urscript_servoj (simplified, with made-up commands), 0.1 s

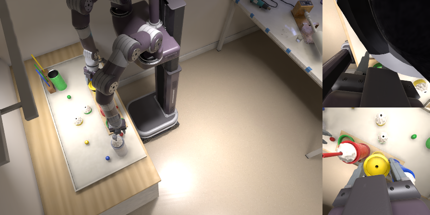R joints -37 45 29 104 1 -15 0, 377 46 1006, 25 18 -95, 59 -81 0, 72. L joints 26 67 34 79 60 0 -13, 354 335 864, -1 -1 -100, 96 -27 -1, 39. Torso joints 939. Base. Camera 362 883 2101, -22 -42 -88, -89 46 0
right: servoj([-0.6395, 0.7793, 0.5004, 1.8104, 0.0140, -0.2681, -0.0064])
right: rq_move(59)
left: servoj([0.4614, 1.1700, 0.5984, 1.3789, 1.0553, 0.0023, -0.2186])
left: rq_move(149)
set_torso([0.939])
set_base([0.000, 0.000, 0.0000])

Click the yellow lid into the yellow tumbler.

right: servoj([-0.6381, 0.7834, 0.5022, 1.8075, 0.0119, -0.2725, -0.0054])
right: rq_move(86)
